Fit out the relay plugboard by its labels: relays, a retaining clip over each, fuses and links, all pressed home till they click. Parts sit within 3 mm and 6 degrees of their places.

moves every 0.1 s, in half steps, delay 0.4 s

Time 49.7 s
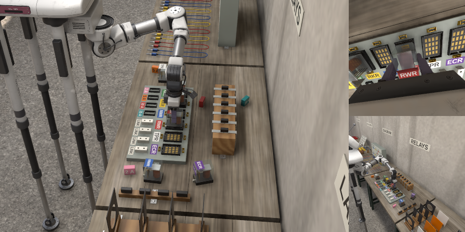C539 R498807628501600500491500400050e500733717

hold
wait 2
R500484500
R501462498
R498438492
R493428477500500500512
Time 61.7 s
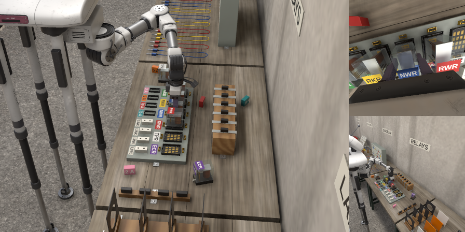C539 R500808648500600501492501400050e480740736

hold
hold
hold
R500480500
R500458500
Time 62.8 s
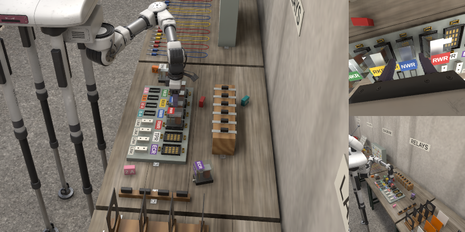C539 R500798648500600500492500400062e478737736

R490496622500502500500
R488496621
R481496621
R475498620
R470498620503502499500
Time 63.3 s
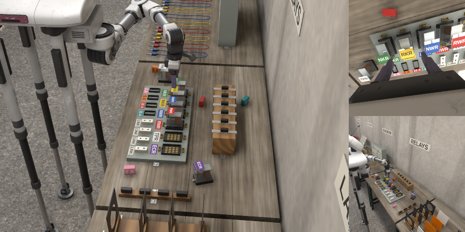C539 R498788668500600499491499400074e458734750

R470496617
R467498618
R470506613500502500500
R475528588
R484550558
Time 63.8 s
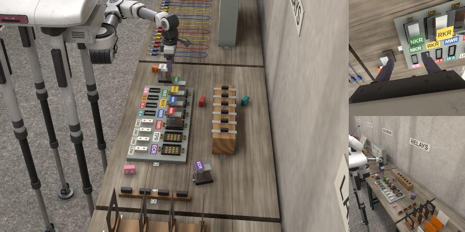C539 R492787702500600500489500401074e426741759

R493554528
R498544511
R500524500
hold
hold
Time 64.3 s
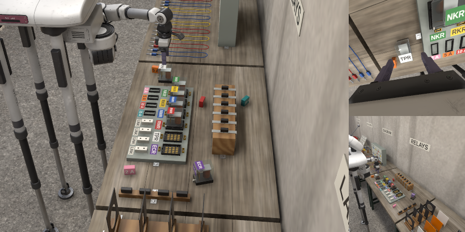C539 R485793723500600499488499401074e404748759

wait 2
R499516502500498500500
R497536505500496500500
R498554503
R499560502
R500554500
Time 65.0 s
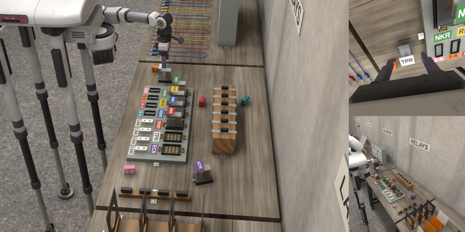C539 R485798724500600500488500401074e402751759

R500542500
R500522500
hold
R500500500
R500500500500500500466
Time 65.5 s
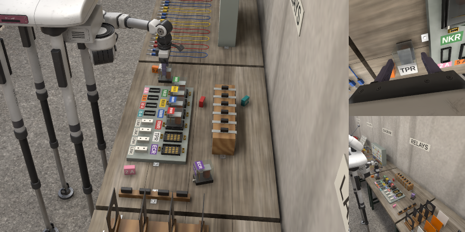C539 R485809725500600500490500401074e401757758

hold
hold
hold
hold
hold
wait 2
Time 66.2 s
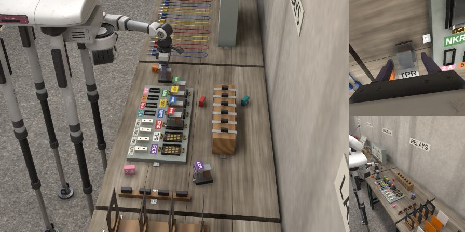C539 R485812725500600500490500401074e401758758

hold
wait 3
R501484498
R500464496e506488501
R504438486e517478503
R507420472
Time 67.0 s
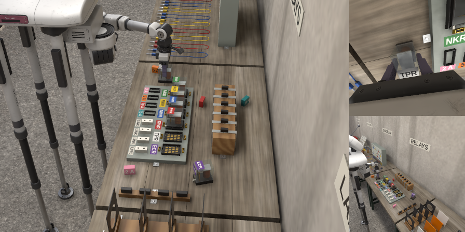C539 R485812725500600500490500401050e401758758

R514410453
R518412439
R520414428
R522420425
R525438412500498500500
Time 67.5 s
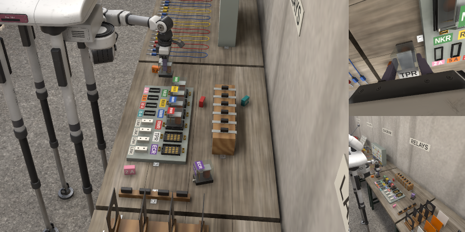C539 R486800721500600500490500401050e404754759

R528460403
R529482394
R526492390
R521498387
R514498387e608464455
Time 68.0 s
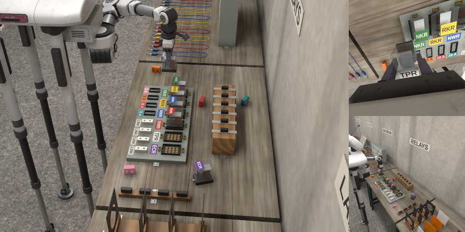C539 R492781701500600500490500400050e422741760

R508500386499500502500e605464449
R500498386
R498496387
R495498388
R496498386
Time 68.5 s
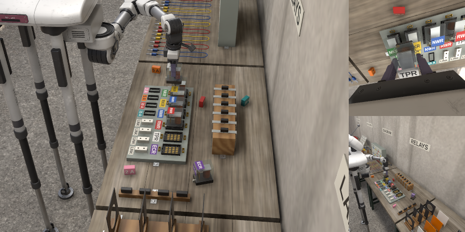C539 R497780673500600500491500400050e450732753

R496498386500498500500
R496498386
R496500386
R498504387
R497512391
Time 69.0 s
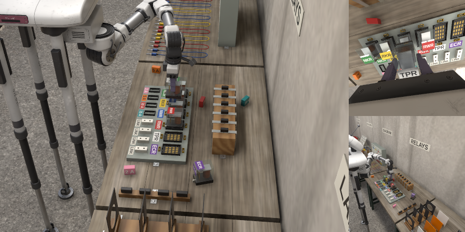C539 R497780645500600500491500400050e475724736

R497540407
R499568427e540518426
R499584455
R500580477
R500562493
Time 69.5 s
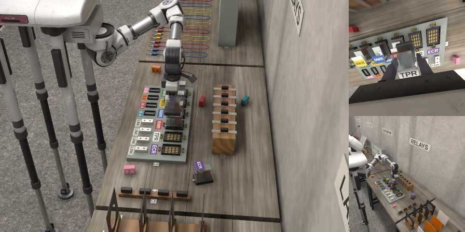C539 R497781619500600500491500400050e494720710

R500542500500500500500
R499520502
hold
hold
hold
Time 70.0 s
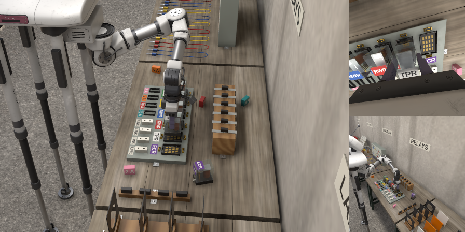C539 R497800608500600500492500400050e501726698

hold
R501502498
R502510497
R501514498
R500516500
R500522500
R500532500
R500538500
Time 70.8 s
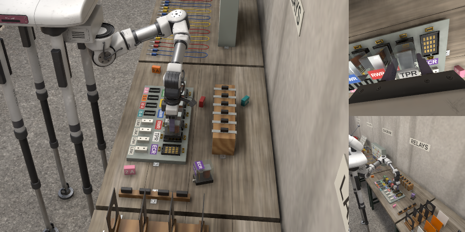C539 R497803608500600500492500400050e502728697

R500544500
R500540500
R500536500
R500518500
R500500500
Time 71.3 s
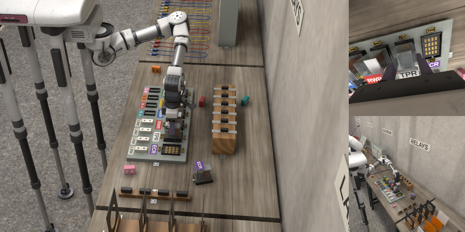C539 R497807608501600500492500400050e503730696

R500496500
R500494500
hold
hold
hold
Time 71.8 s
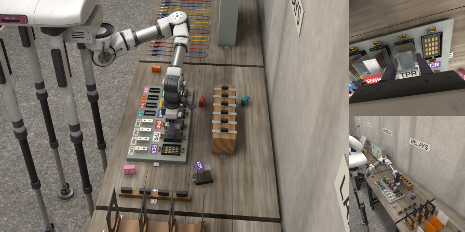C539 R497807608501600500492500400050e503730696

R500498500501500503512
hold
hold
hold
hold
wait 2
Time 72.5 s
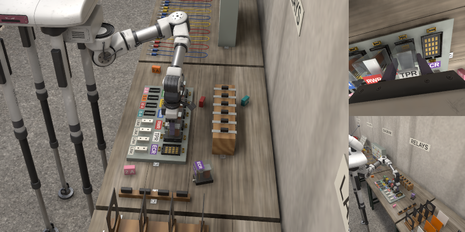C539 R497807608501600500492500400050e503730696

hold
R500484500
R501464498
R505440491
R511430481500498500512
R526442453500492500500
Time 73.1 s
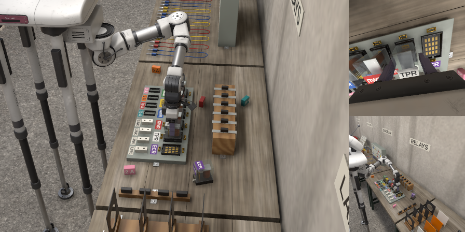C539 R497807608500600500492500400062e503730696

R540466426500488500500
R546486407500486500500
R550494401500484500500
R550496401500484500500
R551498402501484498500
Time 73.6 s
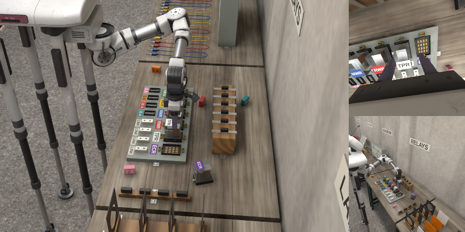C539 R500793602500600500495500400062e502724694

R551500402501484498500
R551500402499484497500
R551500402498484499500
R550502404498484499500
R542516418501486498500
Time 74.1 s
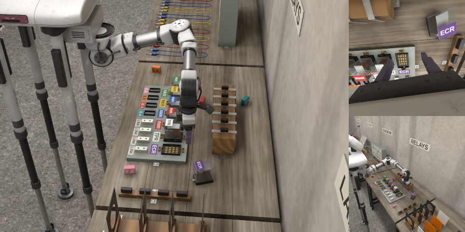C539 R513791578500600500508500400074e506726670

R534530436499490497500
R521538461
R512534484
R503520495
hold
